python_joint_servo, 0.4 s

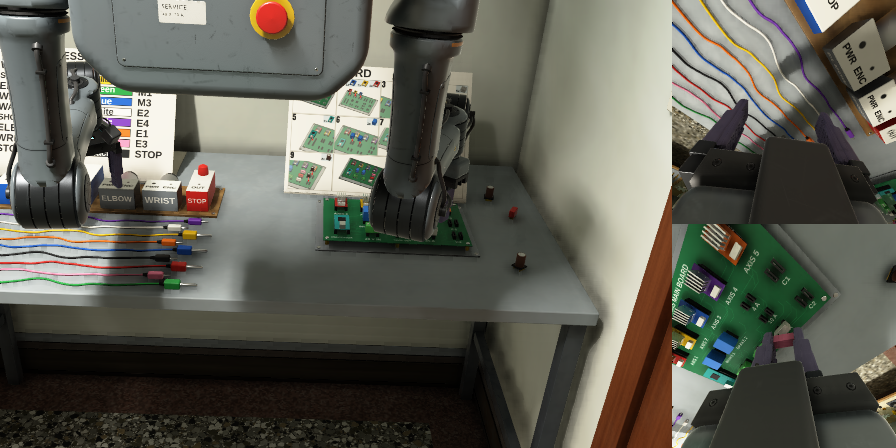R joints -4 -3 19 104 -7 -99 27, 386 -354 76, 0 0 -100, -64 -77 0, 27. L joints -7 0 10 110 7 -103 23, 380 320 102, 0 0 -100, 64 -77 0, 94. Torso joints 519. Base. Camera -847 -104 696, 88 -4 -47, -1 -100 5
right.servo_j([-0.076, -0.045, 0.340, 1.809, -0.114, -1.727, 0.465])
right.gripper.move(0.027)
left.servo_j([-0.126, 0.005, 0.167, 1.919, 0.126, -1.797, 0.405])
left.gripper.move(0.094)
torso.move(0.519)
base.move(0.000, 0.000, 0.000)

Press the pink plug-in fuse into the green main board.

right.servo_j([0.072, -0.022, 0.357, 1.634, -0.324, -1.702, 0.099])
right.gripper.move(0.019)
left.servo_j([-0.127, 0.005, 0.167, 1.919, 0.127, -1.798, 0.405])
